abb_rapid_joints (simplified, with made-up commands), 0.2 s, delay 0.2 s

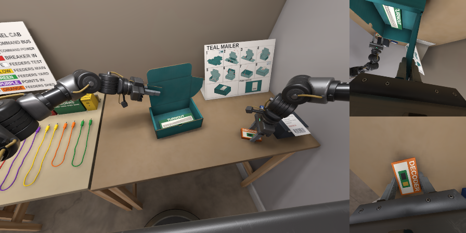R joints 96 60 -124 103 -56 0 -120, 464 -426 16, 4 11 -99, 95 -32 0, 54. L joints 73 28 -79 77 -34 21 60, 648 17 166, 15 -90 -42, 99 17 0, 9. Torso joints 780. Base. Camera 126 -9 611, 63 -7 -77, -11 -99 0
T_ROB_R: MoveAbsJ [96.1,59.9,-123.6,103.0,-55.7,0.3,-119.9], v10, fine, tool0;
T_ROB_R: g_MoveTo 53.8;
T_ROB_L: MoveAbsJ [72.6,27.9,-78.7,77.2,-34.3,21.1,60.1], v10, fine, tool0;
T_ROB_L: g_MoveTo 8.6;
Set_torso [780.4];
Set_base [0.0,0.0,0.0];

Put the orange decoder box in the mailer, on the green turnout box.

T_ROB_R: MoveAbsJ [108.1,61.0,-122.9,107.8,-65.1,6.3,-116.1], v300, fine, tool0;
T_ROB_R: g_MoveTo 43.9;
T_ROB_L: MoveAbsJ [72.9,27.8,-78.7,77.0,-34.6,21.1,60.2], v20, fine, tool0;
T_ROB_L: g_MoveTo 4.2;
Set_torso [777.6];
